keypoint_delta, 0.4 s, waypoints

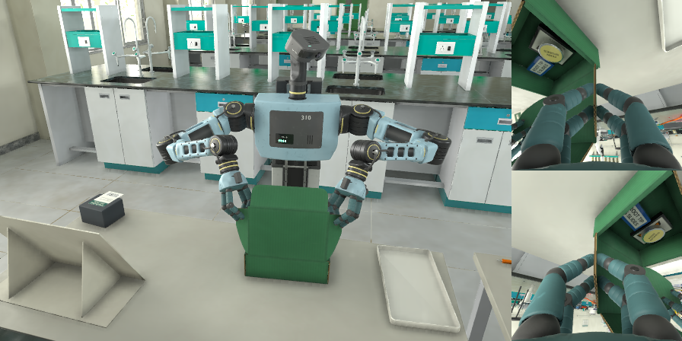R -49 578 994, 24 83 -50, 86 6 51, 0, tips 18 -7 130, 19 5 131, -19 6 130, -19 -6 131. L 235 578 953, -38 83 -41, 67 -6 -74, 0, tips 18 4 130, 19 -9 130, -19 -8 130, -19 4 130. Base. Camera 771, 0 40 92, 100 1 0

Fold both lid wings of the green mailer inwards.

R534504517456496486470496475t500526482i500461467m500464471r500537469 L472503525535496477526495467t500473482i500538470m500535472r500466473 B500500500
